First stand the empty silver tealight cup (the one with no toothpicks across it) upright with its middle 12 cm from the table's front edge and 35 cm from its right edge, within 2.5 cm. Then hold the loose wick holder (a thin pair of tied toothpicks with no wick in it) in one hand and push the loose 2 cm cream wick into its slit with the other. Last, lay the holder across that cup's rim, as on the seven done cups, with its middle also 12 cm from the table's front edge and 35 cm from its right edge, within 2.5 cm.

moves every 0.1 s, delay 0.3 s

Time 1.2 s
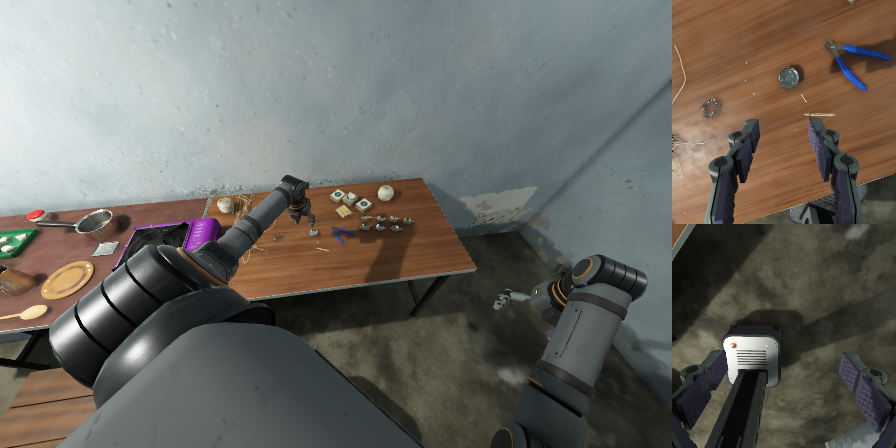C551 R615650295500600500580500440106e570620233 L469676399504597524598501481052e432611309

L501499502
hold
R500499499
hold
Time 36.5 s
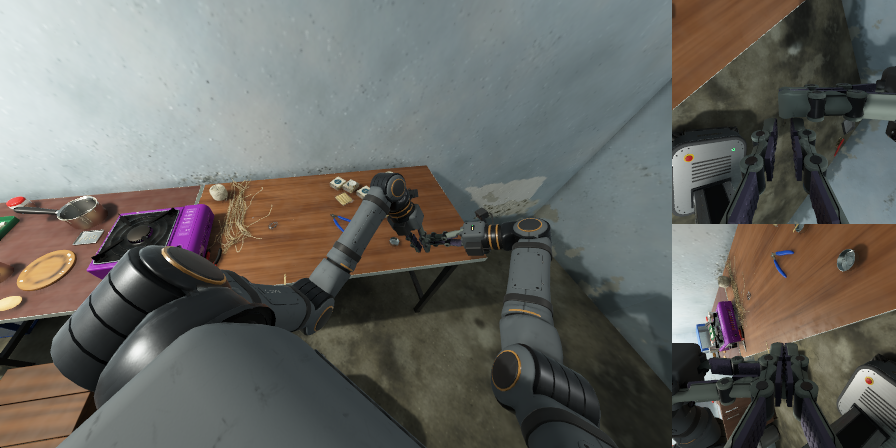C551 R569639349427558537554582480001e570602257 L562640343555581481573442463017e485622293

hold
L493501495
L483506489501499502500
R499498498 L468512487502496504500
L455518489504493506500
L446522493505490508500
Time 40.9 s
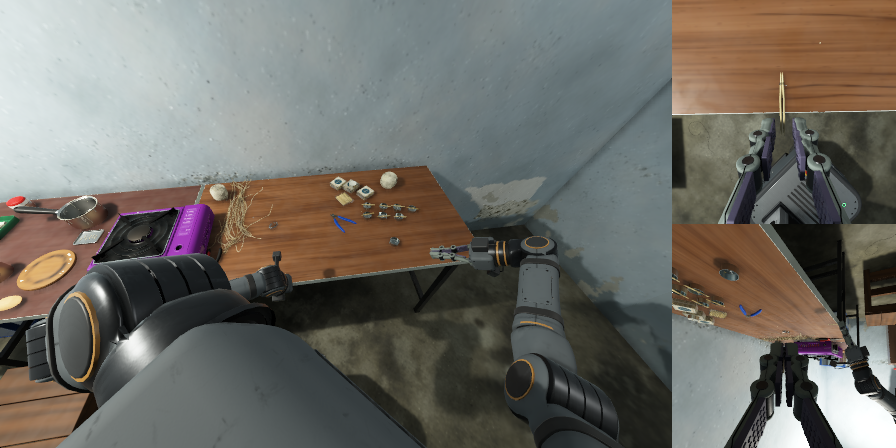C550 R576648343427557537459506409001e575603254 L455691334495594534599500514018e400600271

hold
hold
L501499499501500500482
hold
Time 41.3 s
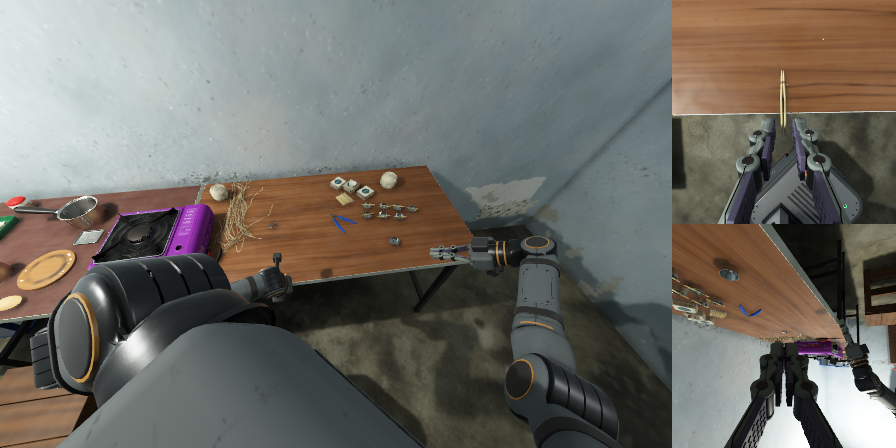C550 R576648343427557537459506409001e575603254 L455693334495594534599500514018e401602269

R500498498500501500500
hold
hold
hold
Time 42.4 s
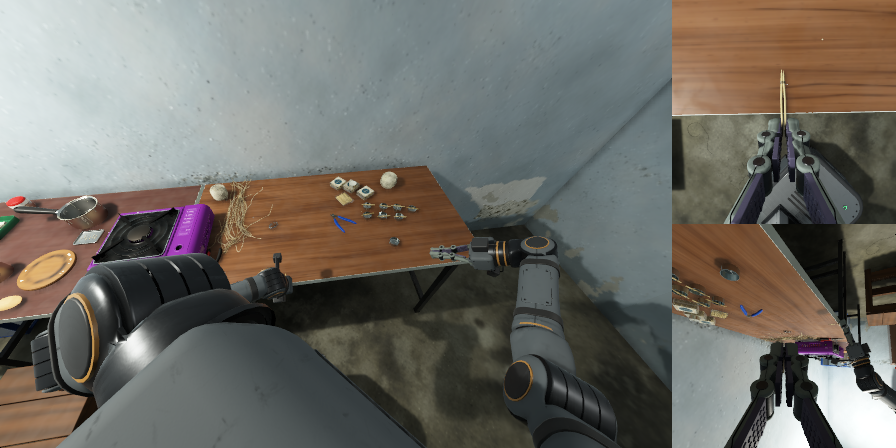C550 R576648343427557537458506409001e575603253 L455693334495594535599500514004e401603269

L513467501502509498500
L523472503503515496500
L530479506504519495500
L533483507505521494500
L534486507505521494500
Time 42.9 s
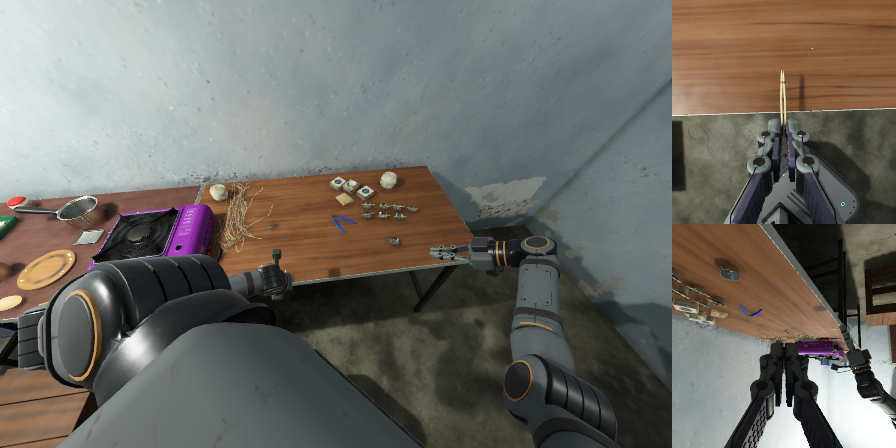C550 R576648343427557537458506409001e575603254 L457686334497593536599499511004e397595276

L534486507506521494500
L534486507506521494500
L533487507506521494500
L533487507505521494500
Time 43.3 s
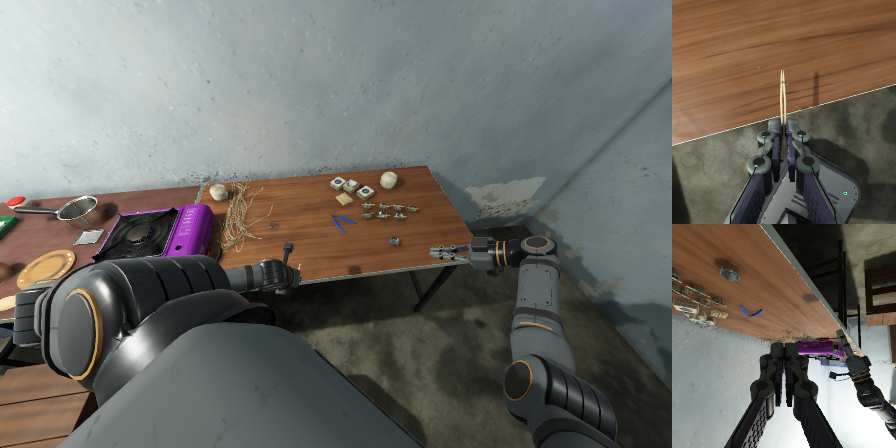C550 R576648343427557537458506409001e575603253 L468680337512591539599492486004e396592280

L533487507505521494500
L533486507505521494500
L533486507505521494500
L534486507505521494500
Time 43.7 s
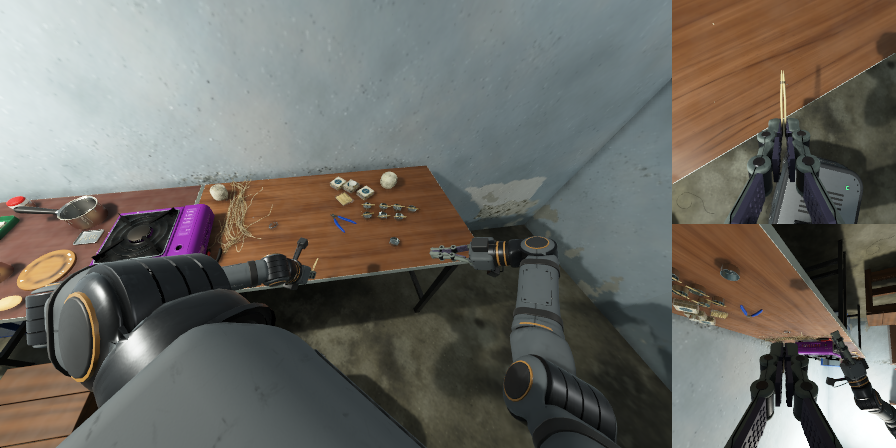C550 R576648343427558537458506409001e575603253 L480675340529587540591488461004e397595281

L534487506506521494500
L533486506506521494500
L533486506506521494500
L533486506505521494500
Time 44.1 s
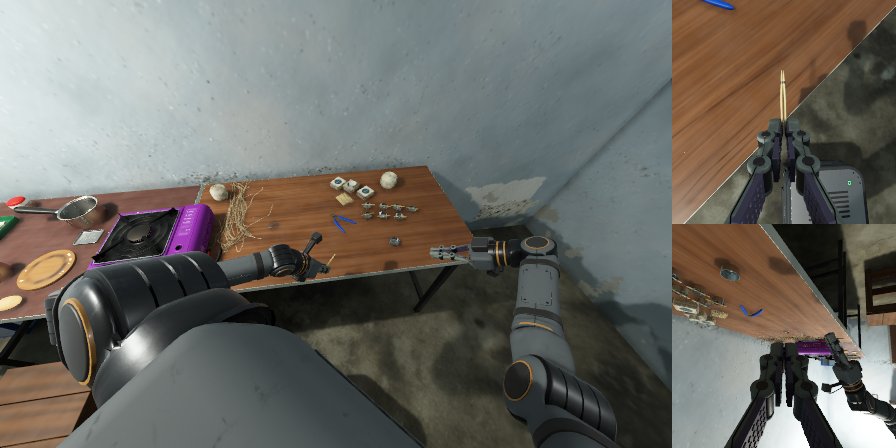C550 R576648343427558537458506409001e575603253 L492671343545582535577485438004e400599282

L533487506505521495500
L532487506505521495500
L532487506506521495500
L533486506506522494500
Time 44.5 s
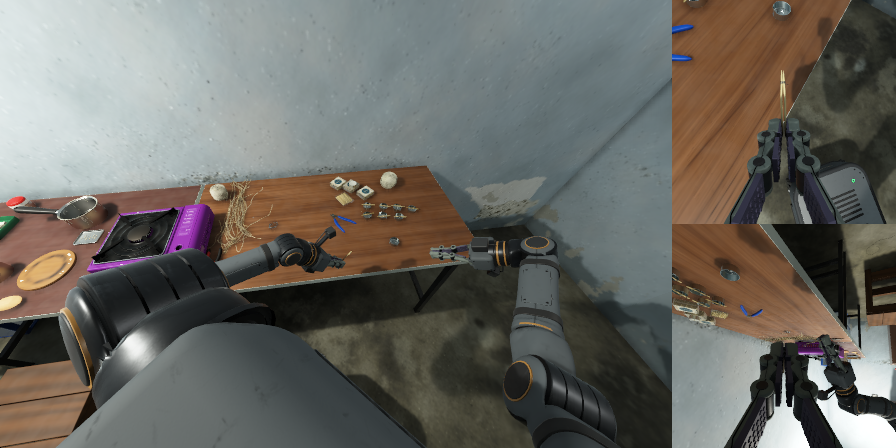C550 R576648343427558537458506409001e575603253 L504666346559576527557485420004e406606282

L533486506506522494500
L533486506505521494500
L532486506505521494500
L532486506505521494500
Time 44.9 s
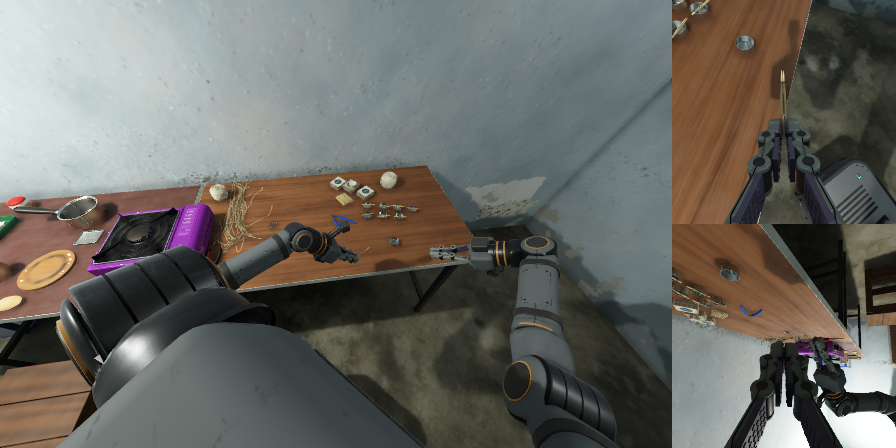C550 R576648343427558537458506409001e575603253 L515662348569571515534487407004e416615284

L532486506506521495500
L532487506506521495500
L532487505506521495500
L532487505505521494500
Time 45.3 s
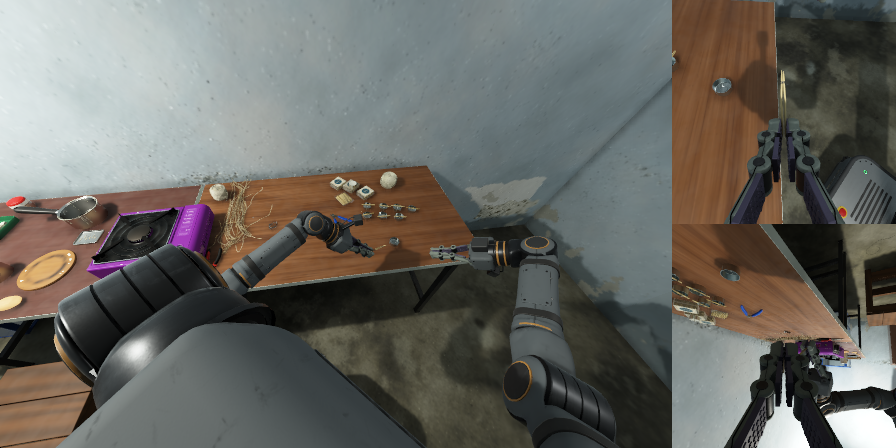C550 R576648343427558537458506409001e575603253 L527658351576565500507491401004e430621289

L532486505505520494500
L533485503505519495500
L533485501505516496500
R497497499 L533485495504511497500
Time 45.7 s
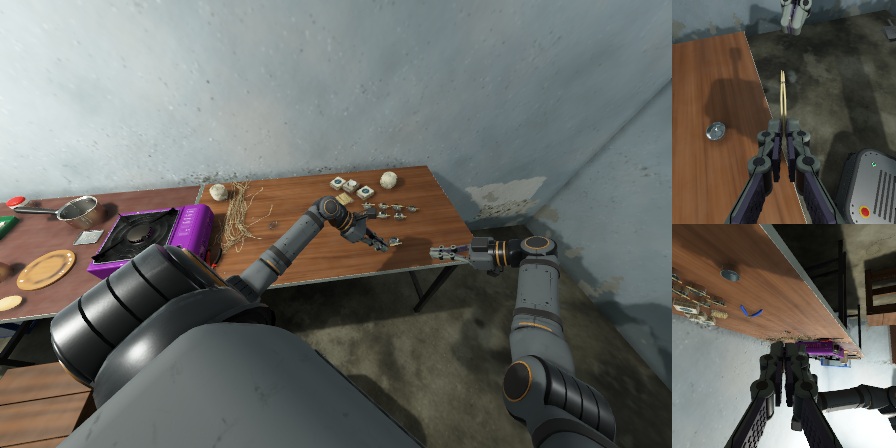C551 R576648343427558537458506409001e574603253 L538654353578560484480499402004e446624296

R495496499 L531486490502506499500
R492494500 L526488488
R492493501 L519490490
R492493501 L511494493
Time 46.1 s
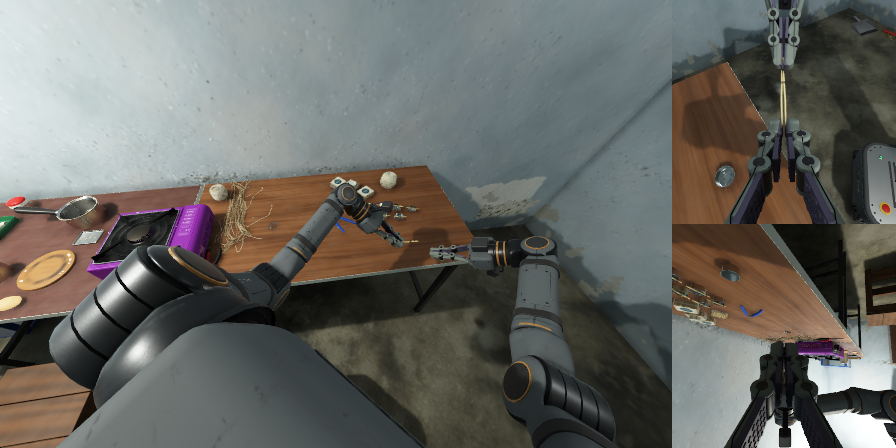C551 R575648343427557537458506409001e574604253 L550649354577557470461505408004e462622302

R493494501
R495494500
R496494500
hold
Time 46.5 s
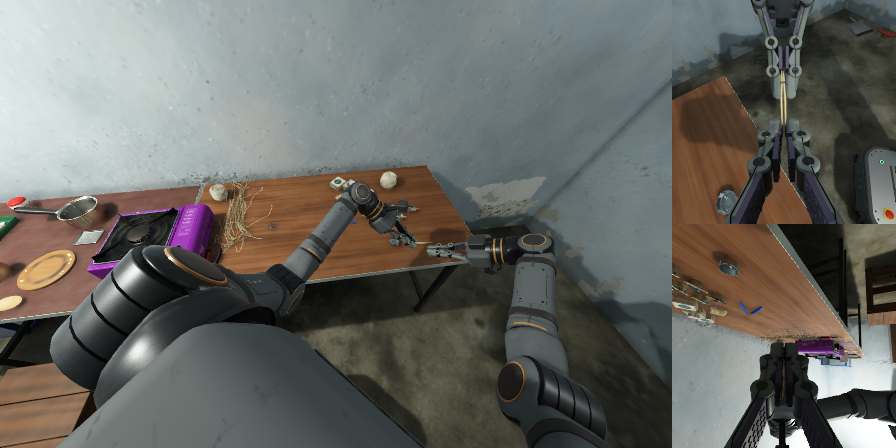C550 R573646344427557537458506409001e572604253 L558645351576557469459506409004e469622301

hold
hold
R499498500
R498498501
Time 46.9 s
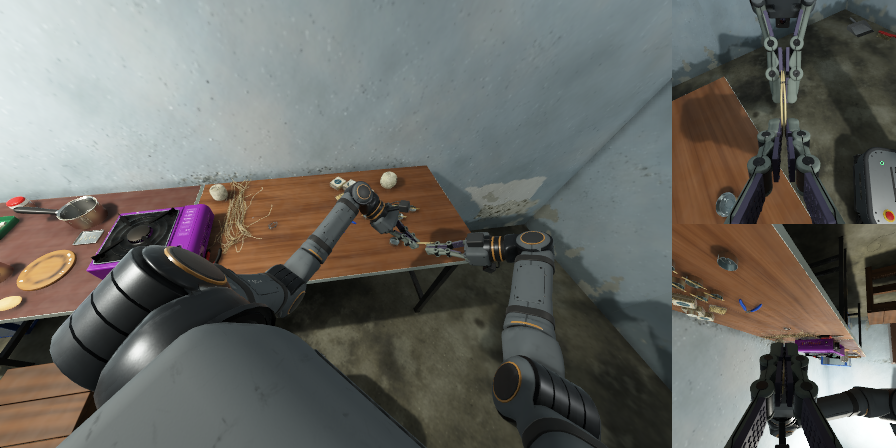C551 R572645344427557537458506409001e571605253 L558645351576557469459506409004e469622301

R497497501
R497496500
R498496499498501501500
R498497498498502502500
R499498498501499500500
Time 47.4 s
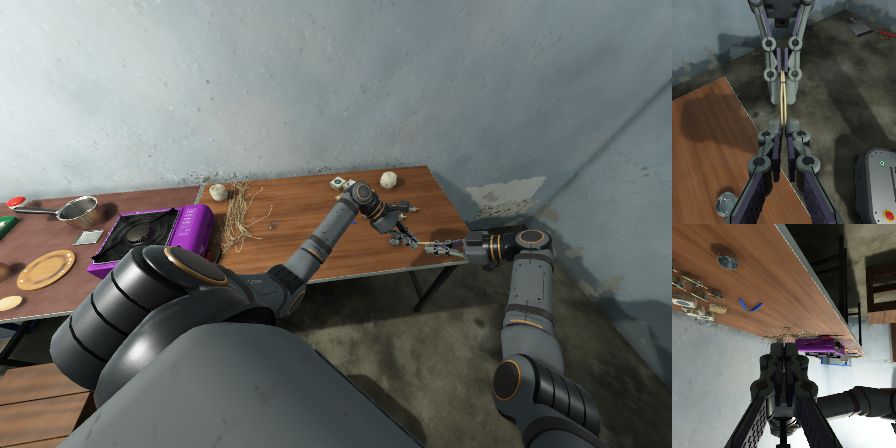C551 R571645345427557537458506409001e571604254 L558645351576557469459506409004e469622301

R499498499505496498500
R499498499504497498500
R499499499500500500500
R500499498498502501500
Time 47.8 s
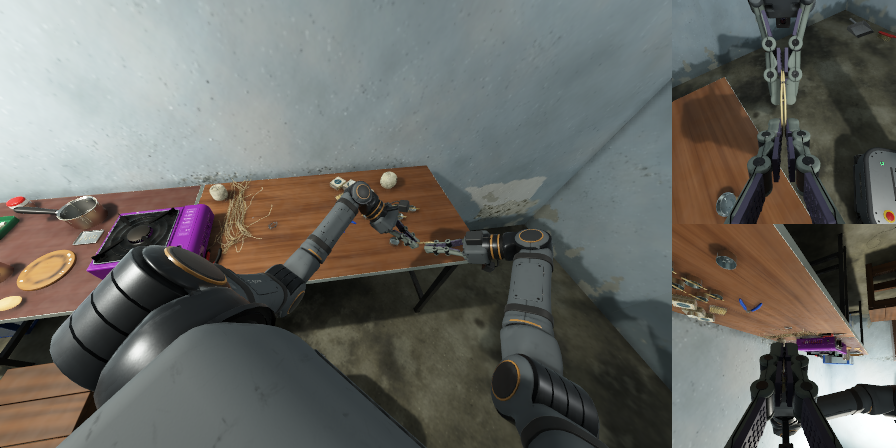C551 R571644345427557537457504410001e571605254 L558645351577556469459506409004e469622301

R500499498
hold
hold
R499498499
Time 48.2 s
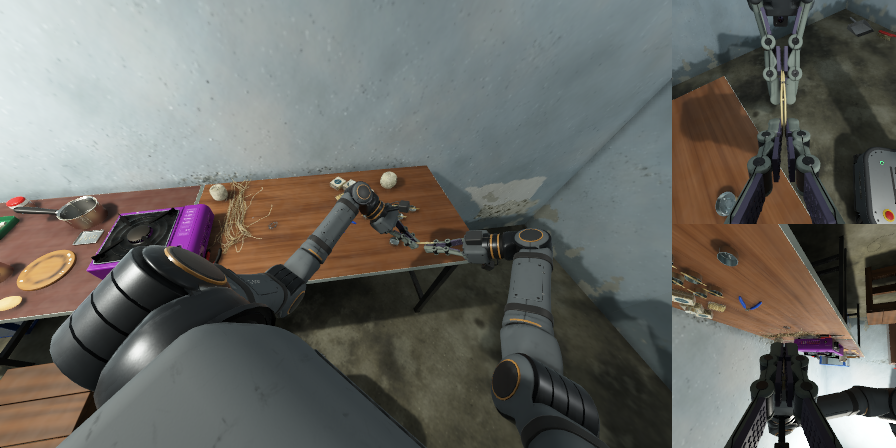C551 R571644345427557537459506409001e571604254 L558646351576557469459506409004e469622301

R497497499
R496496499
R496495499
R497496499
hold
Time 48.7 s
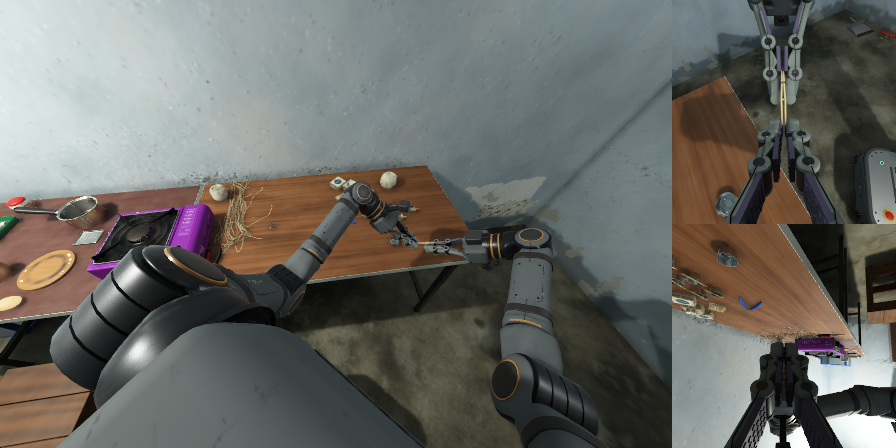C551 R570644345427557537459506409001e571605254 L558645351576557469459506409004e469622301

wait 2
R500499499
R500500498
R501501498
hold
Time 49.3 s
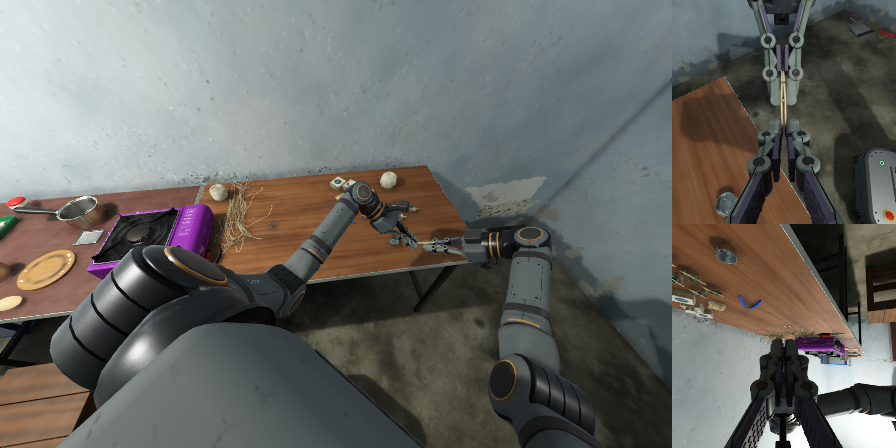C551 R570643346427557537459506409001e570605254 L558645351576557469459506409004e469622301

R501501498
hold
hold
hold
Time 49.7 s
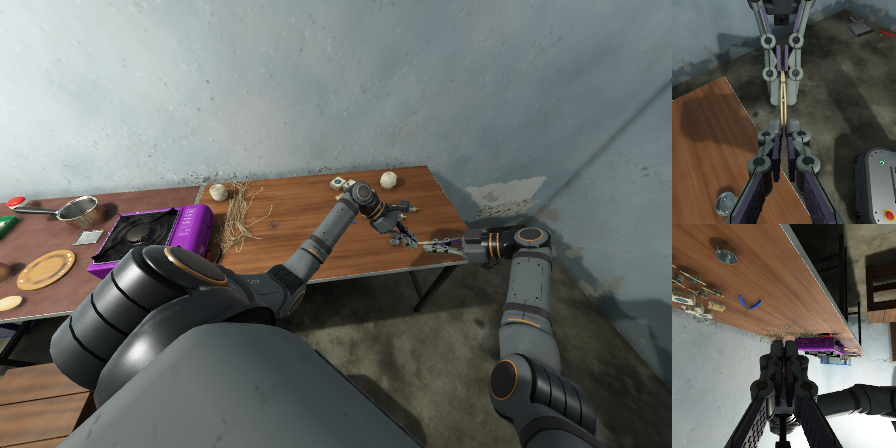C551 R570643346427557537459506409001e570605254 L558646351576557469459506409004e469622301

R500499498500500500510
R500499498500500500508
hold
R499499499
hold
